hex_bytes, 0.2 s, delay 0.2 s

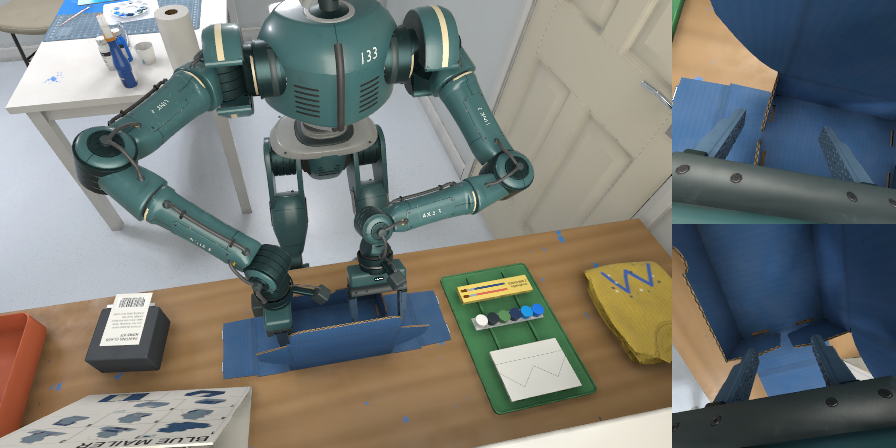R -106 760 336, 2 100 -4, 15 -4 -99, 62. L 88 769 356, 9 86 -50, -99 0 -17, 86. Base. Camera 1576, 0 79 62, 100 0 0

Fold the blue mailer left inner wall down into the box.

8008008008008008006C87C96257AE7A86587FC751800800800
